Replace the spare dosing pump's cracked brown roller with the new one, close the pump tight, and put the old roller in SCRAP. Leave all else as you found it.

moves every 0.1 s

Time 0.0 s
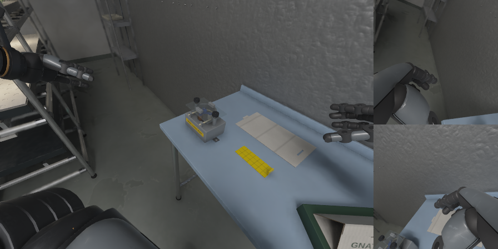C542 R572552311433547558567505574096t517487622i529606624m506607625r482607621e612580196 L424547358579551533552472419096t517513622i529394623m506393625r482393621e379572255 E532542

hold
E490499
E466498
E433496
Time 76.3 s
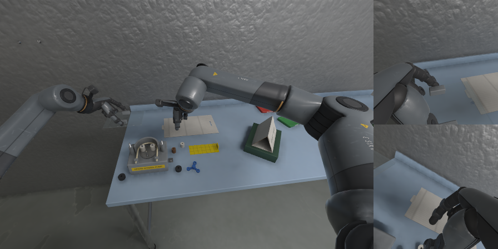C539 R487597377485599499496500600013t517526624i525567625m506544575r487540567e579551319 L425596384556583508521495402051t516498624i528406625m506455564r486457556e386576272 E486539

R532523519500504500500 Lt504477500i498522500
R522539512500503500500 Lt504478500i498521500
R510547505
R503548501 Lt503479500
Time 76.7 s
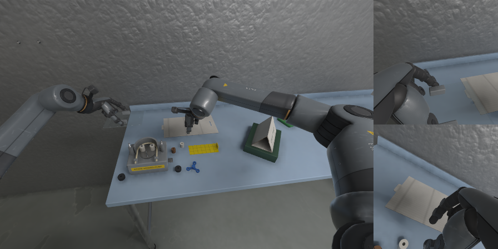C539 R496609382485599500500500600014t517525623i525568625m506544575r487540567e583556316 L425596384556583508521495402051t517498624i528406625m506455564r486457556e385575271 E486539

R500538500
R500524499
R500512499
hold
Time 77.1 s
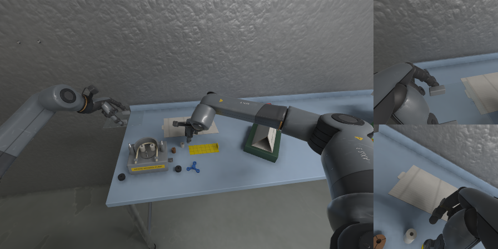C539 R496624382485599500500500600014t517525623i525568625m506544575r487540567e582560316 L425596384556583508521495402051t517499624i528407625m506455564r486457556e385575271 E486539

hold
Li498520500
R500500500
R496505498
R491510496 Lt503479500
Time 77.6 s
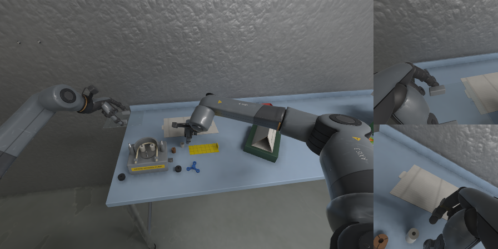C539 R495625382485599500500500600014t517525623i525568625m506544575r487540567e581561316 L425596384556583508521495402051t517499624i528407625m506455564r486457556e385575272 E486539

R488513496
R488515496t500502500i500498500 Lt502480500i498518500
R491514497500499500500t500505500i500496500
R494511498i500496500
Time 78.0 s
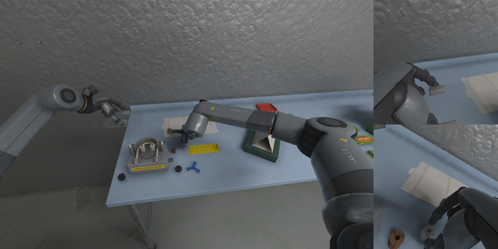C539 R491631381485599500500500600012t517527623i525566625m506544575r487540567e578564318 L425596384556583508521495402051t516498624i528406625m506455564r486457556e386575271 E486539

R497506499t500504500i500496500 Lt503482500i498517501
Rt500499500i500499500 Lt503483501i498516501
Rt501504499i500495499m500500499r500500499 Lt503484501i498514501
Rt501509498i499491497m500500497r500500497 Lt503485501i498515501
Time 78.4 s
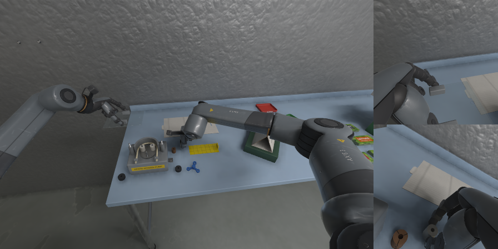C539 R490633381485599500500500600007t517530623i525562625m506544574r487540566e577565318 L425596384556583508521495402051t517498624i528406625m506455564r486457556e385575272 E486539

Rt501513497i499488496 Lt503482500i498519501
Rm500500497r500500497 Lt503478499i498523500
R500498500i499489497m500500497r500500497 Lt503476499i498525500
R500490500i499489496m500500497
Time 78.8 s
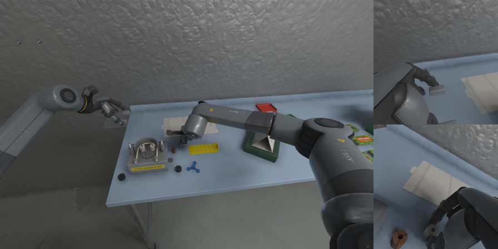C539 R490632381485599500500500600004t516532623i525561624m506544570r487540562e577565318 L425596384556583508521495402051t517498624i528406625m506455564r486457556e385575272 E486539

R500479500t502511497i499488496m500500497r500500497 Lt503477500i498522500
R500464500t503512497m500500497r500500497 Lt503479500i498520500
R499452499 Lt503481500i498519500
R497447498m500500497r500501497 Li498518501
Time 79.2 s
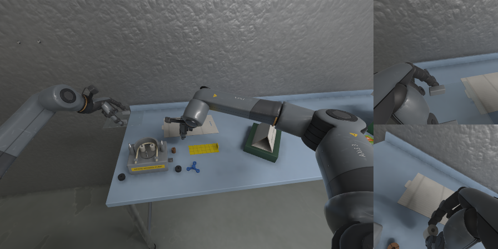C539 R490618381485599500500500600004t516532623i525561624m506544567r487540559e579559318 L425596384556583508521495402051t517498624i528406625m506455564r486457556e385575271 E486539

R494448494500501500500
R484456486m500500497 Lt502483500i498516501
R472467476499502500500 Li498518501
R464481469499502500500m500501498r500501499
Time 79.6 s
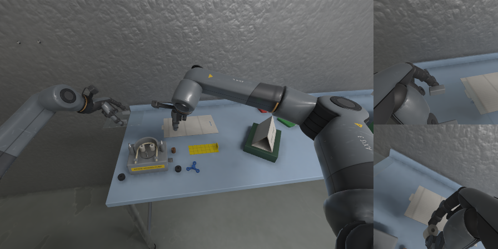C539 R481598373484599500502500600004t516532623i525561624m506544564r487541557e575552320 L425596384556583508521495402051t517498624i528406625m506455564r486457556e385576272 E486539

R461492466500502500500
R460498464500502500500
R460500464500503500500
R462505466
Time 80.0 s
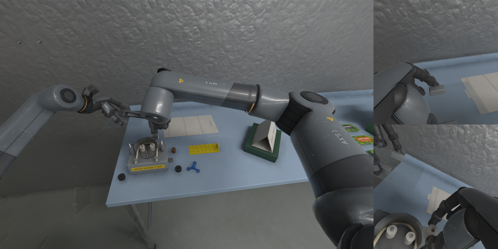C539 R466597359485599501505500600005t516532623i525561624m506545563r486542556e562551325 L425596384556583508521495402051t517498624i528406625m506455564r486457556e385575272 E486539

R466511469500502500500
R479517481e478510503
R493519493e493511501
R500513499e500509500
